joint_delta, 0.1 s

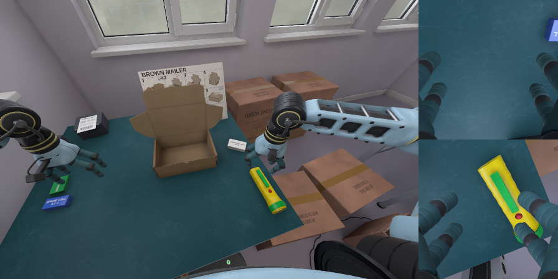R joints 110 69 -107 131 -84 86 -6, 365 -230 122, 1 1 -100, -39 -92 -1, 57, tips 19 -37 131, 19 36 131, -19 37 131, -19 -36 131. L joints 82 79 -76 113 -89 96 127, 418 355 132, 0 0 -100, -6 100 0, 92, tips 19 54 131, 19 -54 132, -19 -54 132, -19 54 132. Torso joints 574. Base. Head -9 47. Camera 131 -12 533, 67 -11 -74, -16 -99 0

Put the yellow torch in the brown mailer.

R508593503566490533176501t500500500i500501500m500501500r500499500 L499499499500499499501501t500500500i500499500m500499500r500501500 B500500500
